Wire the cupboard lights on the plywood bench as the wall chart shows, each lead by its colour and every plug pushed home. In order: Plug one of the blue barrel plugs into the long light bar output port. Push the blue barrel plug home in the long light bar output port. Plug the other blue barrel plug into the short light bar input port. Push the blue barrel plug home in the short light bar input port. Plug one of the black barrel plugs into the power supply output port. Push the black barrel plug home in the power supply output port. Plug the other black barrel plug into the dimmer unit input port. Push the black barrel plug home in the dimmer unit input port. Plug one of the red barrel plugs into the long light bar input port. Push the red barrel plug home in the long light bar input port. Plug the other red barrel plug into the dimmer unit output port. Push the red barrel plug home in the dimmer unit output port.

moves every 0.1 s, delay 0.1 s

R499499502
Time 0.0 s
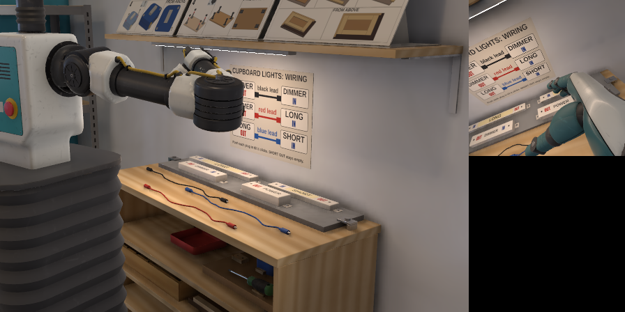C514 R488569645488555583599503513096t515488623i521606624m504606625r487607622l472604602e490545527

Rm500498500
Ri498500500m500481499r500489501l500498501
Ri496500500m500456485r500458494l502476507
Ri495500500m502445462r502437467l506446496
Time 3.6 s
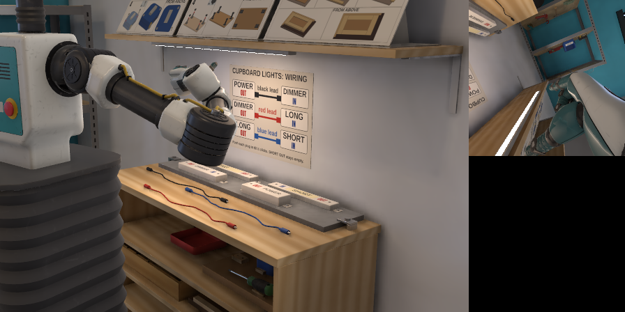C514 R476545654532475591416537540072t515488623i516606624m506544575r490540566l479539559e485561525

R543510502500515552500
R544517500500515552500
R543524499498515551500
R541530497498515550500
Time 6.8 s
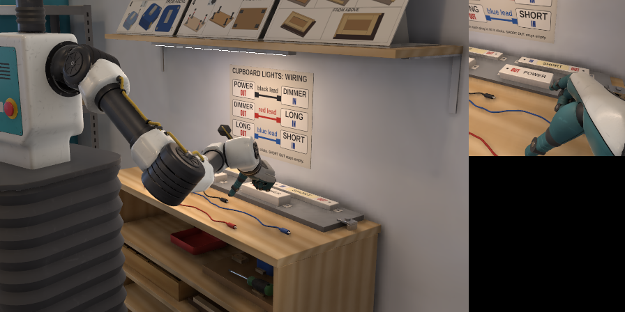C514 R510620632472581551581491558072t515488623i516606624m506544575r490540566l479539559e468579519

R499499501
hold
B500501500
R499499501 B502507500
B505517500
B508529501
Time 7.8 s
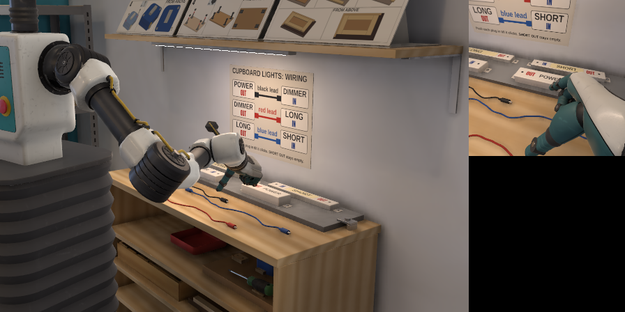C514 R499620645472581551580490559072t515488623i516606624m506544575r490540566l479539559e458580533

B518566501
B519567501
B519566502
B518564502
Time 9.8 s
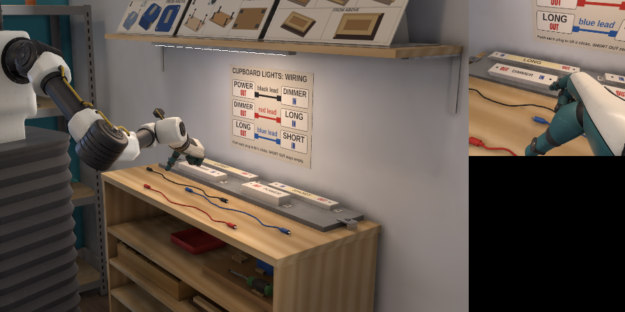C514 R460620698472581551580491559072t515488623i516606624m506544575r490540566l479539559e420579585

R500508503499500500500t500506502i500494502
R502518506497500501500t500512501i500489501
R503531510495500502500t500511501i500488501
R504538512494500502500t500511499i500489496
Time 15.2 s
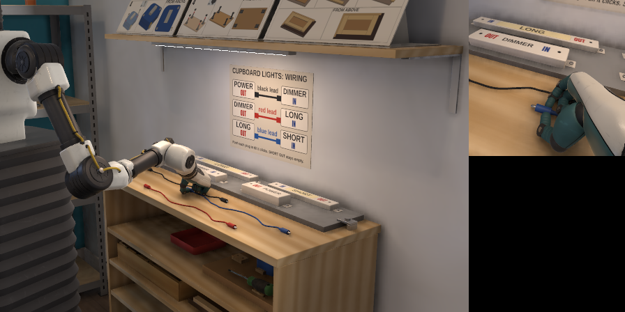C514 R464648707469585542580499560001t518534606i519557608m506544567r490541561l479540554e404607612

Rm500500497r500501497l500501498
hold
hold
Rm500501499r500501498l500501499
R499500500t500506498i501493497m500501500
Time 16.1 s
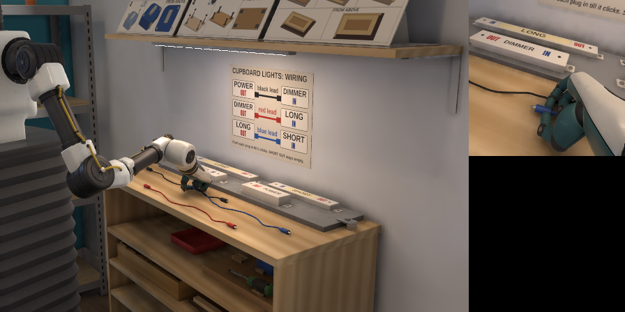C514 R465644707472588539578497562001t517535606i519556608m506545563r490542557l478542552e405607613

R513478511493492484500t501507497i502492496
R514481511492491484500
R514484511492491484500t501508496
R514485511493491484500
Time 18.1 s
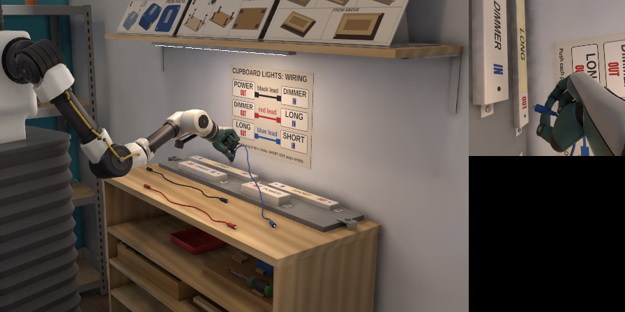C514 R502622725567574503510488599001t518534606i518556608m506545563r490543556l478542551e411606649

R521502504493491483500
R521506502493492484500
R519512501494494487500t501509496
R516515502496495491500t501508496
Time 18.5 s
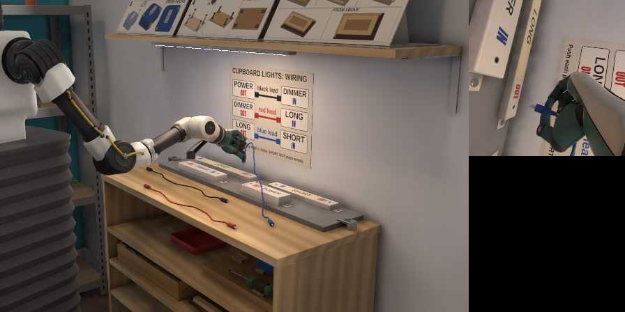C514 R512623726581558504496497600001t518534606i518556608m506545563r490543556l478542551e413604652

R512514503498497495500
R507509503t501509496
R502504502t501508496
hold
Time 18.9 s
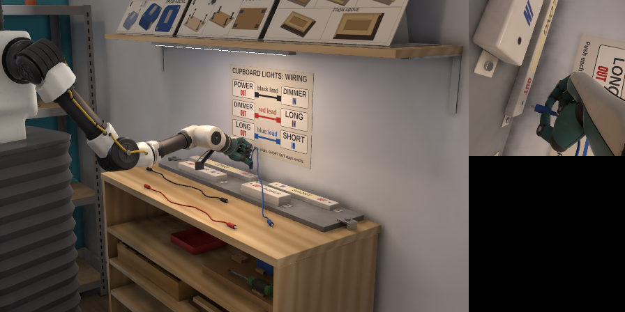C514 R517628728584553506493501600001t518534606i518556608m506545563r490543556l478542551e415602654

hold
hold
hold
hold
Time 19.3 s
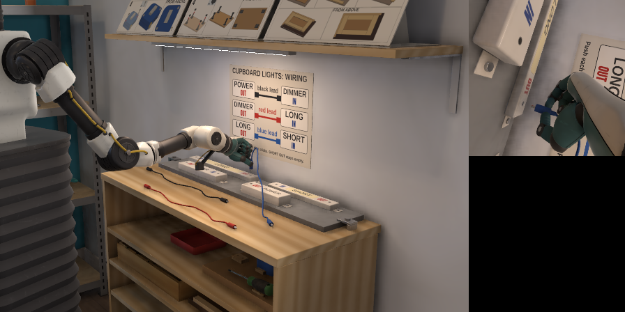C514 R517628728584553506493500600001t518534606i518556608m506545563r490543556l478542551e415602655

R499498499
hold
hold
R498498499500500499500
R497501499501500496500
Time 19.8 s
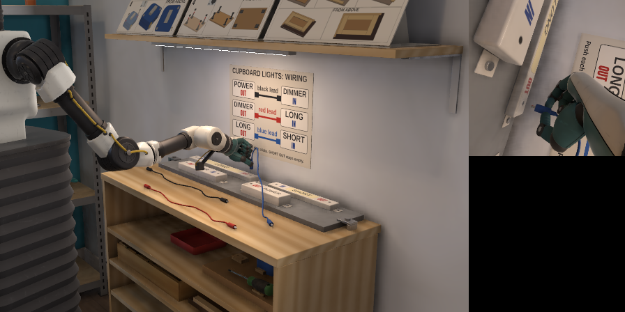C514 R517629728584553506493500600001t518534606i518556608m506545563r490543556l478542551e415602655

R495504499503500493500
R496506500
R497504500501500497500
R499502500
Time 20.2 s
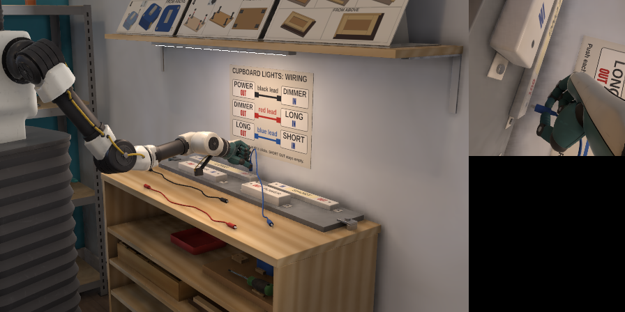C514 R516630727587548507493498600001t518534606i518556608m506545563r490543556l478542551e413603653

R499503500
R499504500
R499503500
R498503499t501509496
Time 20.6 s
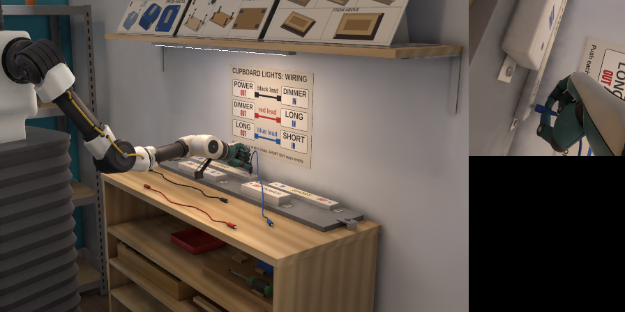C514 R516632727588547507493498600001t518534606i519556608m506545563r490543556l478542551e412603654

Rt501511495i502490495
Rt501512494i502489493
Rt502514493i503487492
Rt502515492i503486491
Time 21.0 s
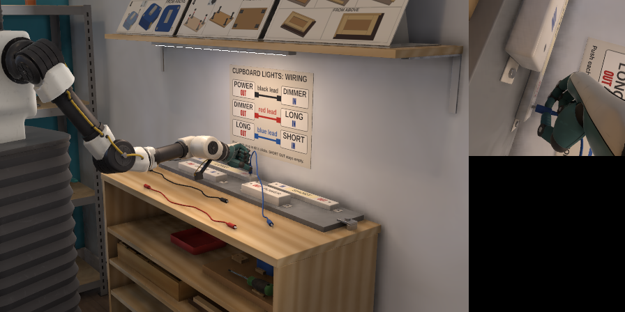C514 R516633727588547507493498600001t517535606i519556608m506545563r490543556l478542551e412603654

R499503499t503518490i504483489
R499506499t503519489
R499509500i504482488
R499514499
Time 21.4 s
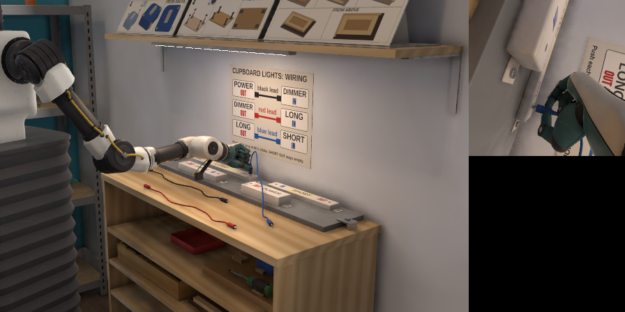C514 R516633727588546507493498600001t517535606i518556608m506545563r490543556l478542551e412603654

R499515499
R498517499
R498516499
hold
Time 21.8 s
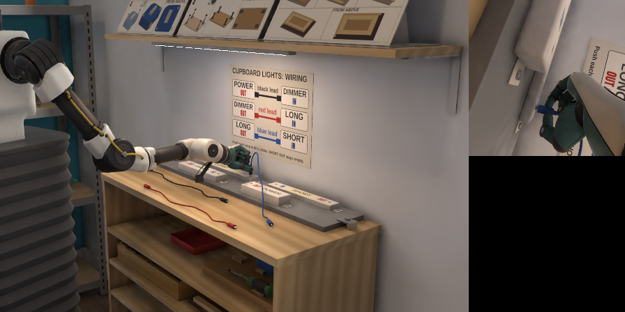C514 R517634728589546508493497600000t514535605i518556608m506545563r490543556l478542551e413603655

R498514498
hold
hold
R498507498
R498501498
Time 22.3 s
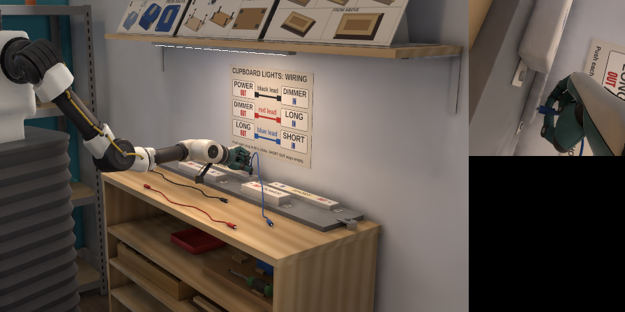C514 R517635728589546508493497600000t513536605i519556608m506545563r490543556l478542551e413603655

R498497499
R498496499
R498496499
Rt505516491i504484490
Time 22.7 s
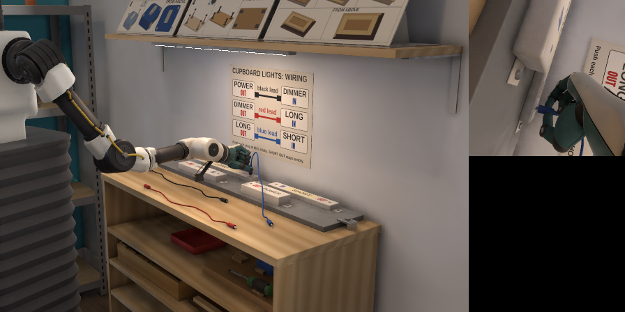C514 R517634728588547507493498600000t514535606i519556608m506545563r490543556l478542551e412603654

Rt504512494i503488493r500500499
Rt503508496i502491495m500501499
hold
Rt501504498i501495498m500500501
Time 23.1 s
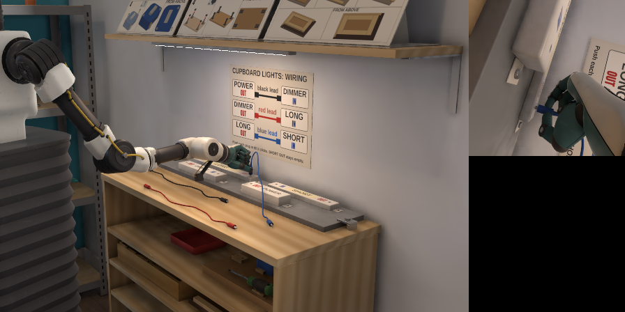C514 R516634727588547507493498600001t515535606i518556608m506545562r490543556l478542551e412603654

Rt499500500i500499500m500499501r500500501
Rt499498500i499502500
Rt500496500i499504499
Rt501492501i499508499m500499503r500499502l500499501
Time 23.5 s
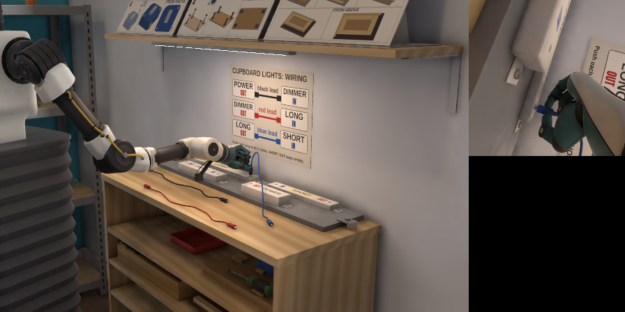C514 R516634727588547507493498600002t515534606i518558609m506545563r490543556l478542551e412603654

Rt502493501i499508499m500499506r500498503l501497503
Rt502498500i500504500r500497504l501498505
Rm500500506r500499506
R498497500t501502499i500499500m500500506
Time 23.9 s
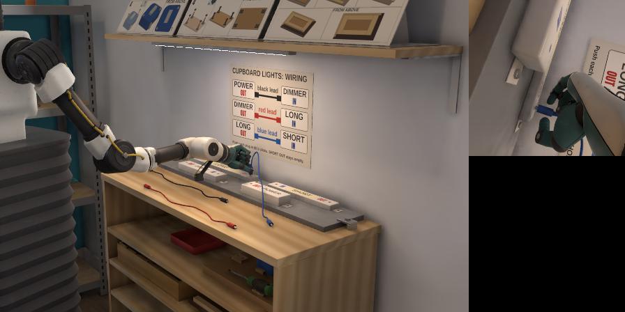C514 R516634727588547507493498600013t516526607i517566608m506544568r490541559l478539554e412603654

Rr500500504l500500502
R499494500500500502500
R499491500499500503500r500500502l500500502
R499486501498500504500
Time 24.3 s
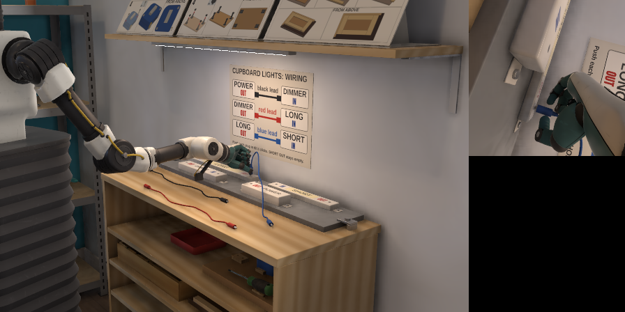C514 R516633727587548507493498600011t517528606i517565608m506543574r490540565l478539557e412603654

R499487501498500504500l501500502
R499489501499500503500
R499494501
hold
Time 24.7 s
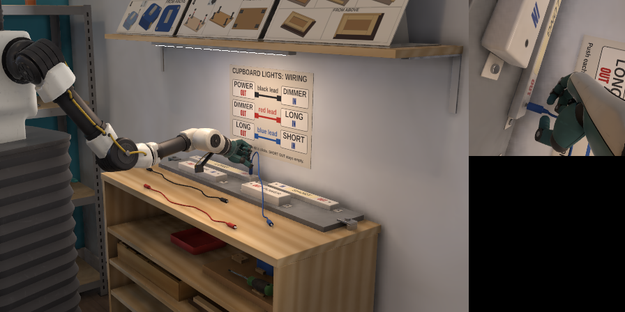C514 R517629728585552506493500600010t517529606i517565608m506543574r490540566l479539559e414602655

hold
hold
R500499501t500505501i501495500
R502499502
R502499501t500504500i501495500
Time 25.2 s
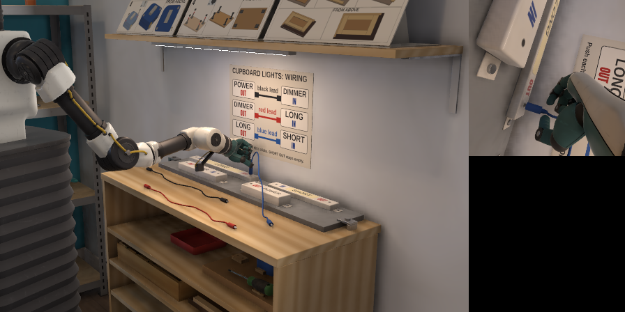C514 R517629728585553506493500600007t517531607i518563608m506543574r490540566l479539559e414602655

Rt500502500i500495500
Ri500495500
Rt500498500i500495500
Rt500497500i501495500
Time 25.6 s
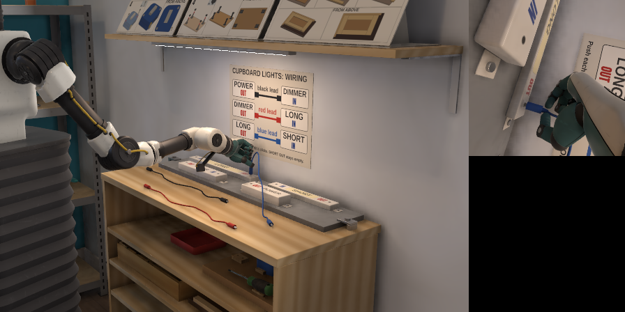C514 R518630728585553506493500600001t517534607i518557608m506543574r490540566l479539559e415601656

R498500500i501495500
R498502500t500498500i501495499
R497504499i500495499
R496506499t500502499i500499499
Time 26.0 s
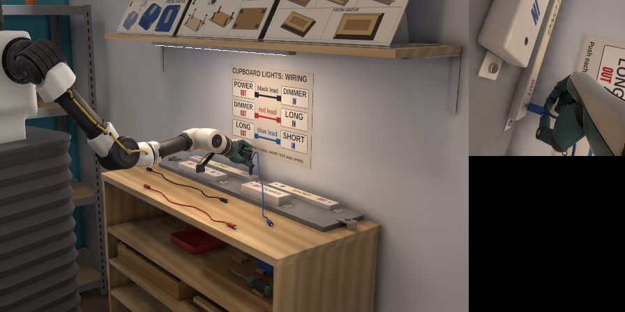C514 R518630728585553506493500600002t517530607i519551608m506543574r490540566l479539559e415601656

R496509498t501505498i501497498m500500498r500500498l500500499
R497513498t501507498i501496497m500500497r500500497l500500497
R497516498i501493496m500500497l501500497
R497517498m500500497r500500497
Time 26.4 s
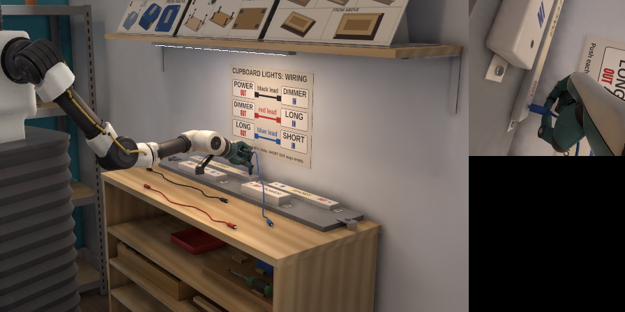C514 R517631728586551506493499600000t515534606i519553608m507544571r490540564l479539557e414601656

Rm500500497r500500497l501501498
R498506499t504505497i502491495m500500497l500500498
R498499499m500500497r500500497l500500498
R498494499m500500497l500500498
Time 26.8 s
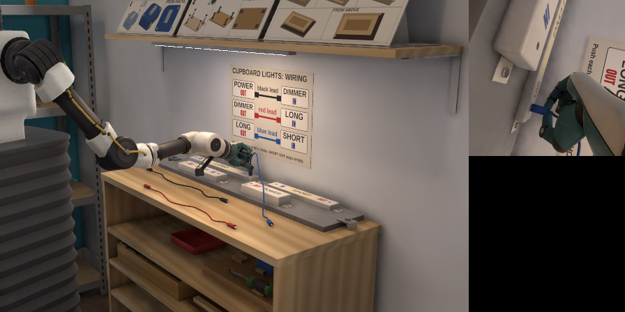C514 R517633728585552506493500600000t515534606i520553609m507544568r490540561l479540555e414602656

R497490499
R497490499m500500497r500501497l500501498
hold
Rt500506497i500492495m500501498
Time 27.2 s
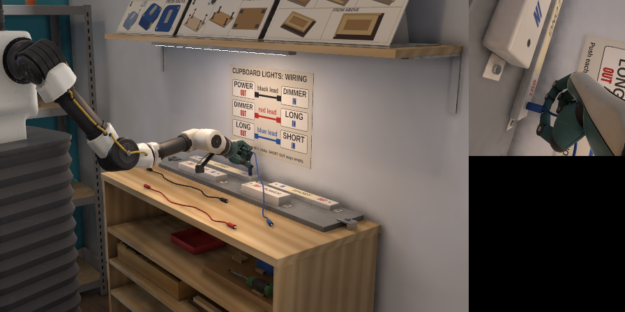C514 R517631728585553506493500600000t519535606i521551608m507544564r490541558l479540552e414602655

Rr499501499l500501499
Rm500501499
hold
Rt500505498i501496497m500500501r500501501l500500501
Rt499499501i499504499m500499505r500500502
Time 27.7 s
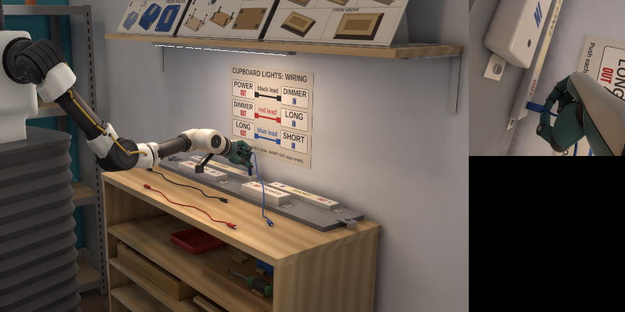C514 R517631728585553506493500600000t519535606i520550608m507545563r490542556l478541551e414602655

R497495500t499495501i499512500m500499509r500499505l500499505
Rt499494500i498513500m500501507r500498508l501498507
Rt499495499i498511500m500500506
Ri499505500m500500504r500500504
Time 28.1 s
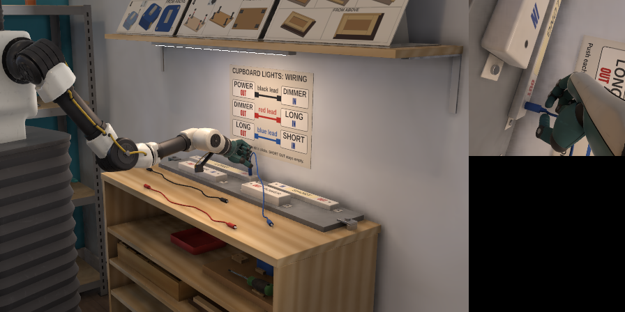C514 R516630728585553506493500600006t518531607i519561608m507544571r490540562l478540556e414602655

Rt500500499r500500502l500500501
Rt500501500l500500501
R498498500
R497498500
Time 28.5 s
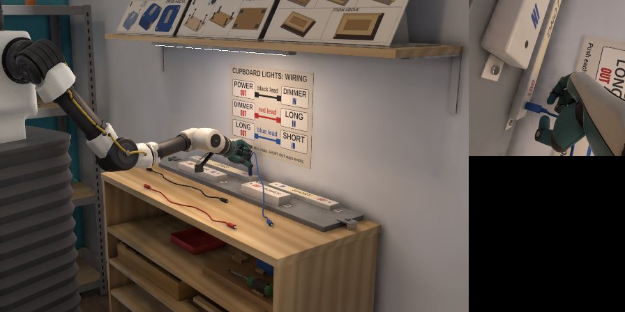C514 R516630728585553506493500600011t518529606i518565608m507544574r490540566l478539559e414602655

R494498500
R491498499
R488498499
R487498498
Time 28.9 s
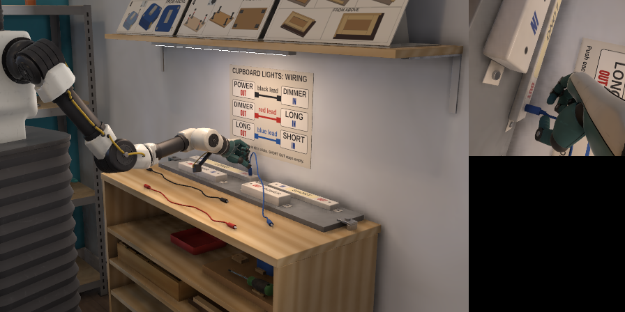C514 R514630728585553506493500600010t517529606i518565608m507544574r490540566l478539560e413603654

R488498498
R491498499
R494499500
hold
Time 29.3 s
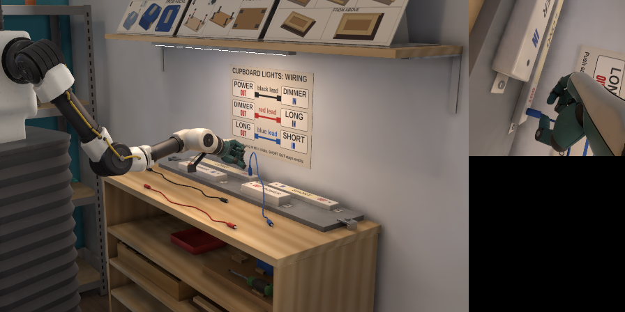C514 R510630727585553506493500600010t517529606i518565608m507544574r490540566l478539560e410605652

hold
hold
R488497498t500498500i500501500
R477494495500501500500
R470489484501506501500
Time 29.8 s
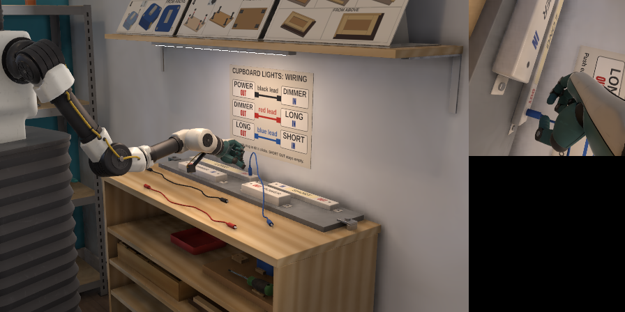C514 R509630727585553506493500600011t517529606i518566608m507544574r490540566l478539560e409606652

R474482473501511501500
R486480463502516501500
R499481459502518501500
R509484457502519502500
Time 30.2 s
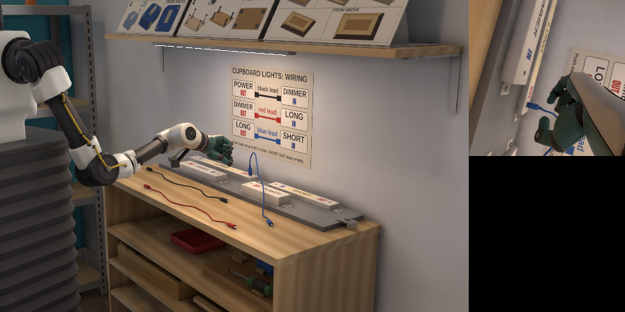C514 R499625718584554496506498600013t517527606i518566608m507544574r490540566l478539560e401611644

R513486456501519502500
R514488455501520502500
R514490454501520501500
R515493453502520501500
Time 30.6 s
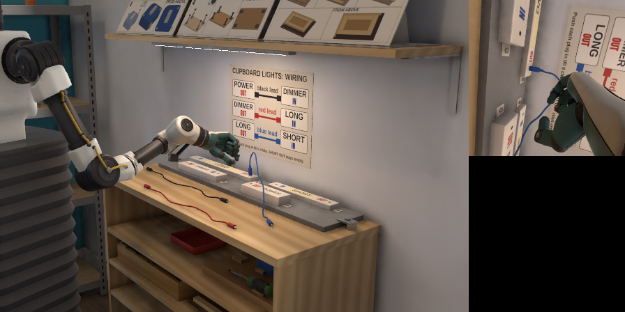C514 R504620699579557476532496595013t517527606i518566608m507544574r490540566l478539560e405610634

R516494451502519501500
R516496451501519502500
R516498451501519502500
R516501451501519502500
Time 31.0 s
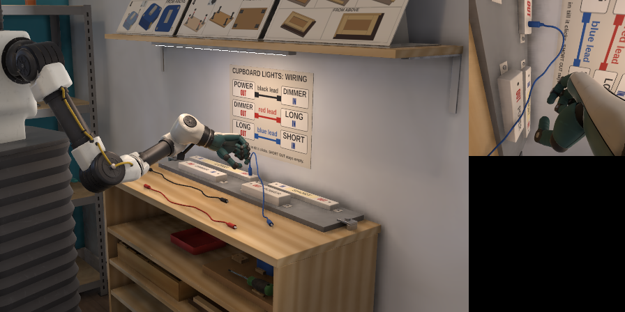C514 R510618679569559458556495583013t517527606i518566608m507544574r490540566l478539560e411606623

R516502452501519501500
R515504453501519501500
R515506454502519502500
R515508455502519502500
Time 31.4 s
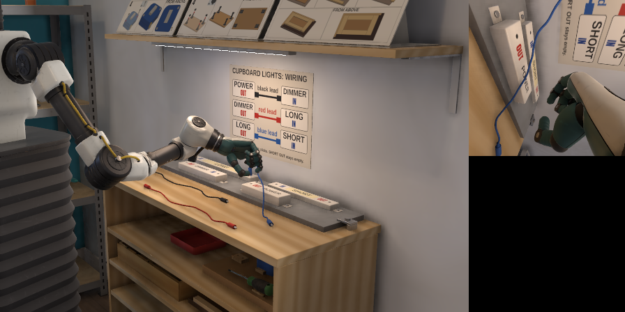C514 R516619658554562443576495565013t517527606i518566608m507544574r490540566l478539560e417600614

R515510456502519502500
R514514457501519502500
R514517458501519501500
R511518466501515501500
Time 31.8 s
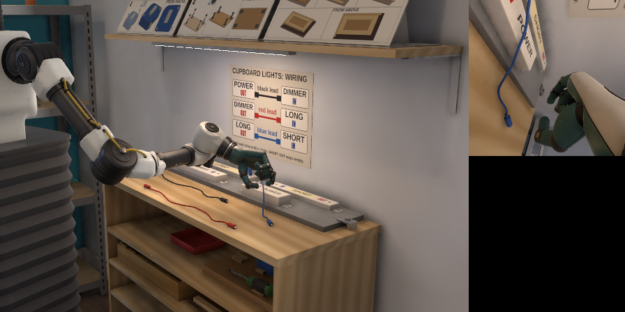C514 R521624639535565433590496543013t517527606i518566608m507544574r490540566l478539560e421595610

R508517475501511501500
R505514485501507500500
R502511493500504500500
R499506498
